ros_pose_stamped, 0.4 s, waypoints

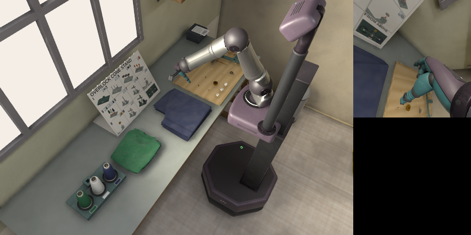R 505 19 164, -15 -34 -93, 93 -38 -1, 72, tips 15 -12 123, 16 105 124, 6 44 75, -10 40 66, -21 39 60. Base. Camera -127 1079 1363, 33 -51 -79, -84 -54 1
pose: {position: {x: 0.5048, y: 0.0192, z: 0.1644}, orientation: {x: 0.815, y: 0.548, z: -0.158, w: 0.101}}
gripper: {position: 0.0718}
thumb: {thumb_x: 0.0150, thumb_y: -0.0123, thumb_z: 0.1230}
index: {index_x: 0.0155, index_y: 0.1053, index_z: 0.1239}
middle: {middle_x: 0.0058, middle_y: 0.0437, middle_z: 0.0748}
ring: {ring_x: -0.0099, ring_y: 0.0401, ring_z: 0.0660}
little: {little_x: -0.0210, little_y: 0.0392, little_z: 0.0598}
base: {forward: 0.0000, left: 0.0000, turn_left: 0.000}

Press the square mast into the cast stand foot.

pose: {position: {x: 0.5053, y: 0.0185, z: 0.1642}, orientation: {x: 0.815, y: 0.548, z: -0.159, w: 0.101}}
gripper: {position: 0.0710}
thumb: {thumb_x: 0.0151, thumb_y: -0.0119, thumb_z: 0.1233}
index: {index_x: 0.0154, index_y: 0.1057, index_z: 0.1237}
middle: {middle_x: 0.0058, middle_y: 0.0434, middle_z: 0.0754}
ring: {ring_x: -0.0100, ring_y: 0.0402, ring_z: 0.0656}
little: {little_x: -0.0216, little_y: 0.0392, little_z: 0.0593}
base: {forward: -0.0004, left: -0.0722, turn_left: 0.000}
